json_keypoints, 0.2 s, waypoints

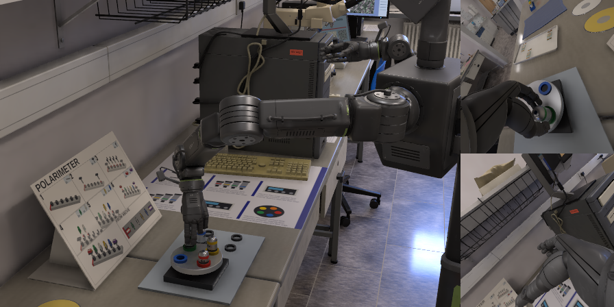R 443 -272 471, 48 86 -15, 87 -49 -6, 81, tips 13 -10 103, 18 89 104, 3 90 105, -11 90 102, -24 88 86. L 507 354 98, 13 -13 -98, 70 -69 19, 31, tips 13 -18 104, 20 -61 105, 5 -61 105, -8 -34 56, -18 -33 50. Base. Camera -402 1450 871, 54 -76 -36, -81 -58 0
{"right": {"points": [385.1, -375.9, 489.3, 399.1, -247.4, 473.9, 486.3, -297.1, 467.5], "thumb": [12.5, -10.4, 103.3], "index": [17.8, 89.0, 104.3], "middle": [3.3, 89.6, 105.3], "ring": [-10.6, 89.9, 102.2], "little": [-23.6, 87.8, 85.8]}, "left": {"points": [490.5, 370.0, 215.5, 524.4, 336.5, 102.5, 488.9, 371.8, 92.9], "thumb": [12.8, -17.8, 104.3], "index": [19.6, -61.3, 104.9], "middle": [5.3, -61.5, 104.9], "ring": [-8.3, -34.2, 55.7], "little": [-18.0, -32.7, 50.3]}, "base": [0.0, 0.0, 0.000]}

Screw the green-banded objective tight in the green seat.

{"right": {"points": [384.8, -375.9, 489.3, 398.8, -247.4, 474.0, 486.1, -297.1, 467.7]}, "left": {"points": [490.5, 370.3, 215.6, 523.6, 337.2, 102.5, 489.7, 370.9, 93.2], "thumb": [12.8, -20.3, 104.3], "index": [19.5, -59.3, 104.8], "middle": [5.3, -59.0, 104.9], "ring": [-8.4, -34.2, 54.9], "little": [-17.8, -32.8, 50.4]}, "base": [0.0, 0.1, 0.000]}
